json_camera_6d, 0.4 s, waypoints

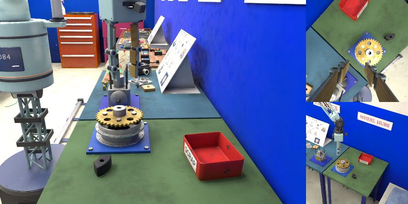R -92 -98 837, -1 92 39, -77 24 -59, 58. Camera 425, 1 -93 -37
{"arm": {"position": [-0.092, -0.098, 0.837], "rotation": [0.642, 0.302, -0.705, -0.767, 0.242, -0.595], "gripper": 0.058}}

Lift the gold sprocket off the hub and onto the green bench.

{"arm": {"position": [-0.108, -0.046, 0.775], "rotation": [0.741, 0.256, -0.621, -0.671, 0.265, -0.692], "gripper": 0.058}}
